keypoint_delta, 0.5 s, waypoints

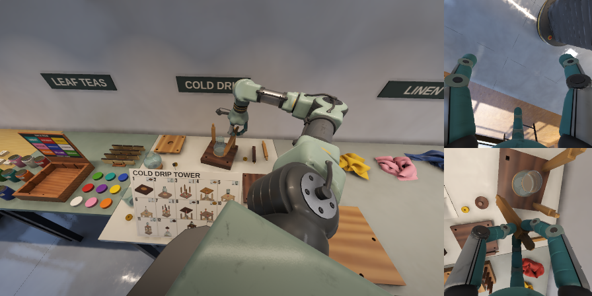R 65 459 599, -8 98 18, 62 -9 78, 14, tips 0 -11 143, 16 6 145, -15 6 145. L -356 325 -494, 0 100 0, 55 0 84, 142, tips 0 82 147, 71 -41 147, -71 -41 147. Base. Head -57 43. Camera 699, 0 69 73, 100 0 0

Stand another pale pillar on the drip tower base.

R350519467575471596545453576t500502499i487496493m513496493 L500500499501500500501501500 B500500500 E504500
